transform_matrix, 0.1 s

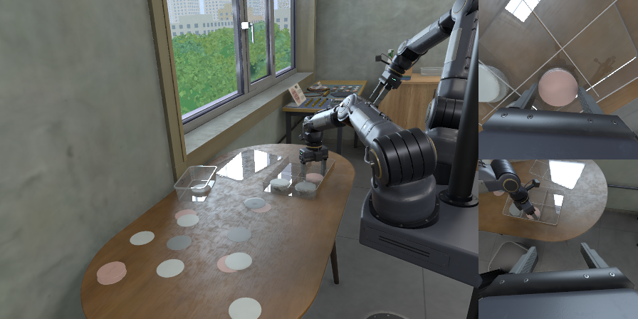R 398 -474 1064, 43 27 -86, 53 -84 0, 88. L 530 -213 781, 0 0 -100, -50 -87 0, 79. Base. Camera -167 956 1398, 65 -67 -37, -73 -68 -6
right matrix: 0.725 0.535 0.434 0.398 0.460 -0.845 0.273 -0.474 0.513 0.002 -0.858 1.064; gripper: 0.088
left matrix: 0.868 -0.497 0.002 0.530 -0.497 -0.868 -0.002 -0.213 0.002 0.001 -1.000 0.781; gripper: 0.079
base: 0.000 0.000 0.000

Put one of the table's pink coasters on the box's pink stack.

right matrix: 0.725 0.535 0.434 0.398 0.461 -0.845 0.272 -0.474 0.512 0.003 -0.859 1.064
left matrix: 0.868 -0.497 0.002 0.530 -0.497 -0.868 -0.003 -0.213 0.004 0.002 -1.000 0.782; gripper: 0.094
